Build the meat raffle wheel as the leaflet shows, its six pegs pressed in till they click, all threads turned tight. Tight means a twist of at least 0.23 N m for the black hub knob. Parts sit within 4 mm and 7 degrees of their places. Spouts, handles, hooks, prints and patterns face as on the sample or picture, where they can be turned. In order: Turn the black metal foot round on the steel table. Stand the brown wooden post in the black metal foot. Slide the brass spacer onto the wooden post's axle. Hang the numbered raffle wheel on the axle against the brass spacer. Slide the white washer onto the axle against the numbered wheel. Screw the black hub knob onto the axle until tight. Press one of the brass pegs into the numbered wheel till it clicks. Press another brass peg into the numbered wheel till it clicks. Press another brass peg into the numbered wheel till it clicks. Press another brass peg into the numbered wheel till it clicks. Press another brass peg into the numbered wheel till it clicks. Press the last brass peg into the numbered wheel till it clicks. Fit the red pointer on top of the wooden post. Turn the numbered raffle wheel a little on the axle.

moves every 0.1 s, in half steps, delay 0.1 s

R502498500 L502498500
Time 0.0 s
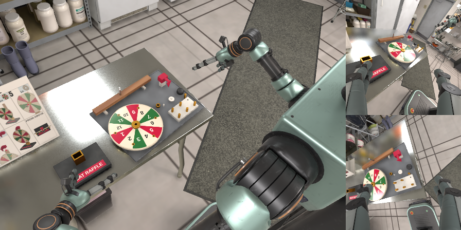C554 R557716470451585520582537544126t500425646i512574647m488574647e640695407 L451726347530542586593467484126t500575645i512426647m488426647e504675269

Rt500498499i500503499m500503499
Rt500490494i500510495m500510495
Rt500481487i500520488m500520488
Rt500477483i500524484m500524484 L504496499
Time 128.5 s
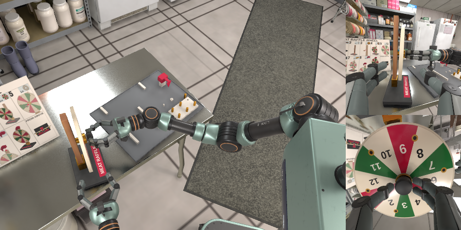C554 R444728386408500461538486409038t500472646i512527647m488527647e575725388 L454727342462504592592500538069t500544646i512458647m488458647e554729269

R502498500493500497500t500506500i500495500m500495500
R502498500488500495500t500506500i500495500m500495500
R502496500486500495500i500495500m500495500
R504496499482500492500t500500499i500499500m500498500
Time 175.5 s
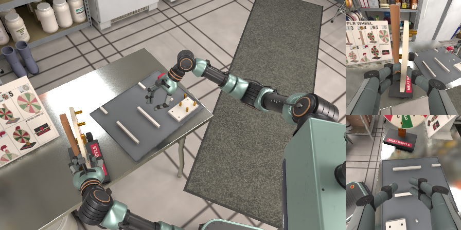C554 R501738434452582470435490576022t500480645i512519647m488520647e603713430 L445713356466547581592500538007t500513646i512489646m488489647e538709284

R562536553522490472500
R564536555522488472500
R562536555522490472500
R564538555522490472500
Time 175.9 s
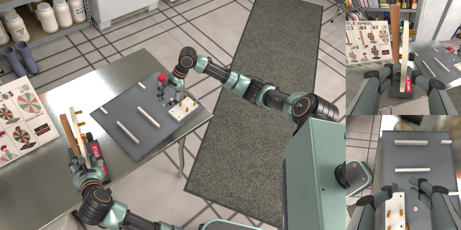C554 R514746446471593480428492569022t500480645i512519647m488520647e605711432 L445713356466547581592500538007t500513646i512489646m488489647e538709284

R561538551522490472500
R559538550521490475500
R551540541517492477500
R540544532514494482500
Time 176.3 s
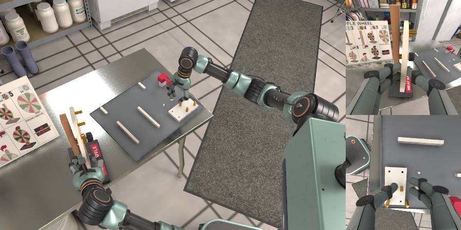C554 R527755458491599493422497563022t500480645i512519647m488520647e606711433 L445713356466547581592500538007t500513646i512489646m488489647e537709284

R525548519510496489500
R514546509505498495500
R506536501
R501528498502500500500
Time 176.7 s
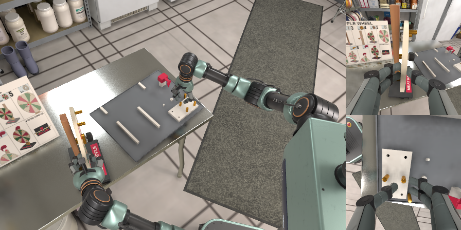C554 R533765463500600499420500560022t500480645i512519647m488520647e606714431 L445713356466547581592500538007t500513646i512489646m488489647e537709284

R501518498
R501508498
hold
hold
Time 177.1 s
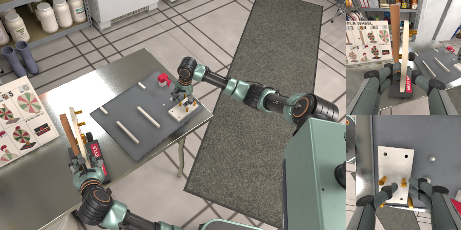C554 R534769463500600500420500560022t500480645i512519647m488520647e606715429 L445713356466547581592500538007t500513646i512489646m488489647e537709284

hold
hold
hold
hold
L503498495
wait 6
R501496498t500504500i500495500m500495500
R500496498
Rt500504500i500495500m500495500
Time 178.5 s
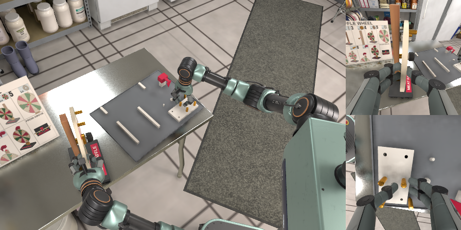C554 R533769463500600500420500560019t500482645i512517647m488518647e606715429 L445713356466547581592500538007t500513646i512489646m488489647e538709284

Rt500504500i500495500m500495500
Rt500504500i500495500m500495500
Rt500504500i500495500m500495500
Rt500504500i500495500m500495500
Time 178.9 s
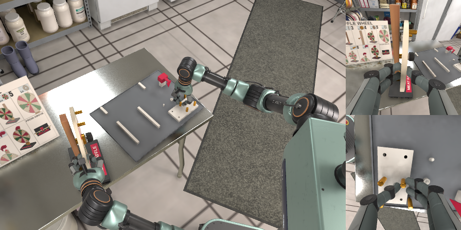C554 R533769463500600500420500560008t500486645i512512647m488512647e606715429 L445713356466547581592500538007t500513646i512489646m488489647e538709284

Rt500499500i500499500m500495500
Rt500499500m500495500
Rt500503499i500496498m500499499
R503496497t500509497i500493497m500496498
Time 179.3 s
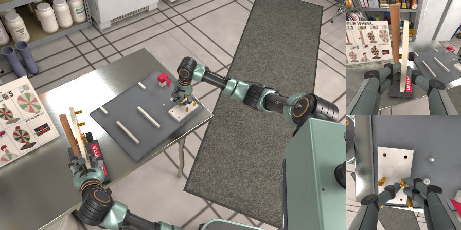C554 R533769463500600500420500560005t500486646i512511647m488507647e606715429 L445713356466547581592500538007t500513646i512489646m488489647e538709284

R503494497t500513495i500490496m500494496
R503486497t500513494i500488495m500493496
R501478498t500511495m500495498
R499468494500498502500i500486495
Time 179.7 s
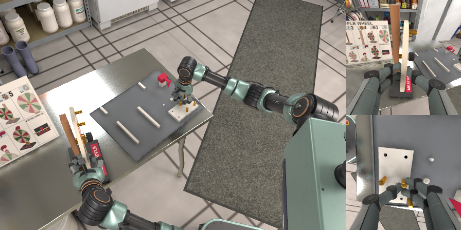C554 R533768463500600500420500560000t500491644i512511647m488501643e606715429 L445713356466547581592500538007t500513646i512489646m488489647e538709284

R495458489499498504500
R486452475499496513500
R476454460498496519500
R465462447496492526500
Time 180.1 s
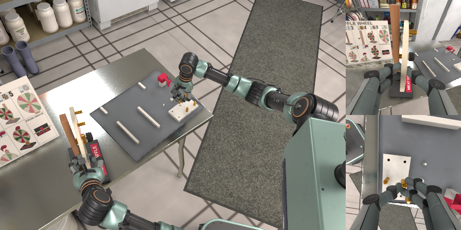C554 R531760460494600500419496559000t500491644i512511648m488501643e607713431 L445713356466547581592500538007t500513646i512489646m488489647e538709284

R454464435495490532500
R450468428494490536500
R450468428494490536500
R450470428494490536500
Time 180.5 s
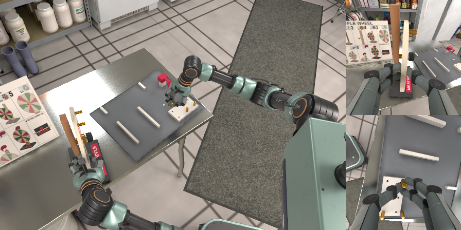C554 R520753447472596496418479554000t500491644i512511648m488500643e612713432 L445713356466547581592500538007t500513646i512489646m488489647e538709284

R450472428494490536500i500485493
R448472426494490536500
R448474428496490534500
R446472428496490536500
